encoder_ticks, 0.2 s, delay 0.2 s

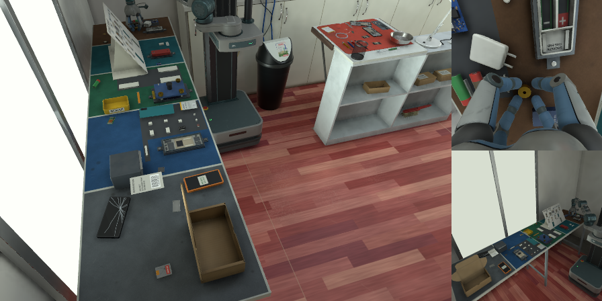R joints 100 30 60 47 0 73 -75, -312 -567 18, 0 0 -100, 57 -82 0, 34, tips 0 -26 157, 26 0 158, 0 27 157, -27 0 157. Torso joints 580. Base. Camera 1876 -621 933, -67 21 -71, 31 95 0
3188,2391,2736,2579,2050,2878,1189,34,0,-26,157,26,0,158,0,27,157,-27,0,157,580,0,0,2048

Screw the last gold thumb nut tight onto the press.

3188,2391,2736,2579,2050,2878,1189,20,0,-22,157,18,0,158,0,18,157,-18,0,158,580,0,0,2048
